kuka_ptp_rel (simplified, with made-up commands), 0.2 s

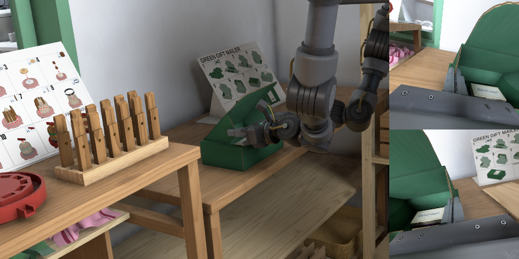R joints 20 12 -103 55 79 -25 51, 494 -144 837, 99 2 -13, 2 -100 2, 2. L joints 11 3 -77 55 69 -7 35, 501 78 849, 99 -1 -12, -1 -100 -2, 3. Torso joints 917. Base. Camera -420 1337 1331, 62 -73 -28, -78 -62 -10

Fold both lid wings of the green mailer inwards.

R: GRIP(0.0)
L: GRIP(16.9)
